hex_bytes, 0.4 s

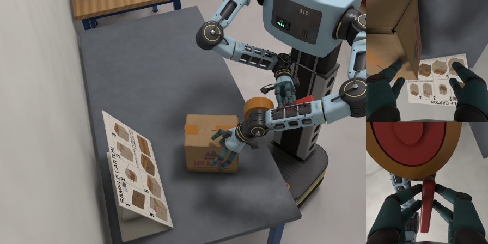R 287 1104 954, -7 -1 -100, 41 91 -3, 15, tips 19 -14 129, 19 18 131, -19 15 130, -19 -17 130. L 36 1214 853, -59 80 8, -9 4 -100, 95, tips 19 56 131, 19 -56 131, -19 -55 131, -19 55 131. Base. Camera 2192, -6 77 63, 100 7 0

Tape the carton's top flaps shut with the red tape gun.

88695A7F180580A7EDFF880281F7E580080980C8007FC7EA8007F28198017F47F4800800800244800800800800800800800800800800800800800800800
